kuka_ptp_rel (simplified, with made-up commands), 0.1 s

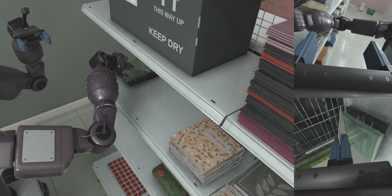R joints 82 30 -45 91 19 -79 -32, 793 -1 1123, 87 9 -48, -48 -4 -88, 0. L joints 57 28 17 141 -86 81 11, 436 124 1289, 18 -98 -7, -98 -18 4, 94. Torso joints 194. Camera 294 -925 1788, 42 65 -64, 84 -54 0

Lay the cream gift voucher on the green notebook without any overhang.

R: PTP_REL {A1 2.07, A2 -3.21, A3 -0.68, A4 -5.13, A5 -0.91, A6 0.55, A7 0.54}
